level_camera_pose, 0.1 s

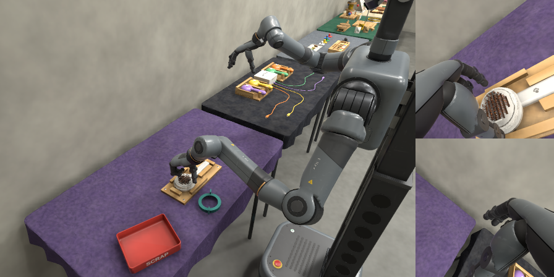R 168 490 1249, 0 100 0, -85 0 53, 96, tips 17 -13 122, 29 106 124, 6 107 125, -18 107 121. L -79 756 803, 0 100 0, 89 0 -45, 54, tips 17 2 124, 28 -93 125, 6 -44 75, -13 -40 67. Camera 825, 1 58 81, 100 -2 0
R542622562500600500415500553096t500500500i500500500m500500500r500500500 L480689451500600500589500455054t500500500i500500500m500500500r500500500

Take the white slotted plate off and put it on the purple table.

L480692451500600500589500455044t500492500i500504500
